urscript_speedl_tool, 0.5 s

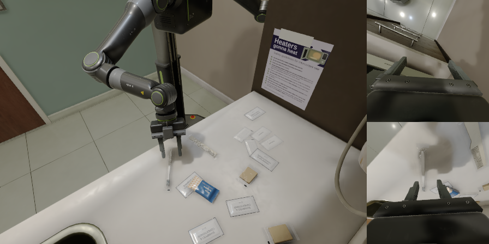R -86 559 419, 2 92 -39, 99 2 11, 46. L 680 526 1128, 0 100 0, 59 0 81, 110. Camera 616, -6 70 71, 100 8 0

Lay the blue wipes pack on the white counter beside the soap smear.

speedl(in_tool([-0.101, 0.069, 0.021, -0.19, 0.20, -0.67]), a=5) # right
rq_move(92) # right
speedl(in_tool([0.000, 0.000, 0.000, 0.00, 0.00, 0.00]), a=5) # left
rq_move(0) # left
